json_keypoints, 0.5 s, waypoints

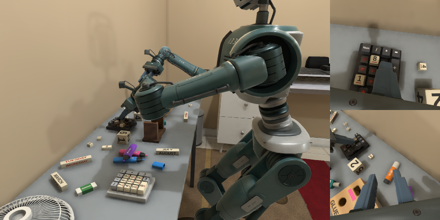R 533 -265 152, 43 63 -64, 82 -57 0, 29. L 557 -11 48, 63 -10 -77, -15 -99 0, 0. Base. Camera 183 864 426, 19 -92 -35, -98 -20 0
{"right": {"points": [481.2, -340.6, 229.0, 513.2, -250.8, 152.1, 553.5, -278.6, 152.0]}, "left": {"points": [481.3, 0.5, 140.8, 555.4, -21.1, 48.3, 558.4, -1.3, 48.2]}, "base": [0.0, 0.0, 0.000]}

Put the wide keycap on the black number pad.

{"right": {"points": [483.4, -341.0, 227.5, 515.1, -251.2, 150.6, 555.5, -278.9, 150.4]}, "left": {"points": [482.9, 1.0, 154.0, 554.3, -20.0, 59.4, 557.4, -0.3, 59.4]}, "base": [0.0, -0.1, 0.000]}
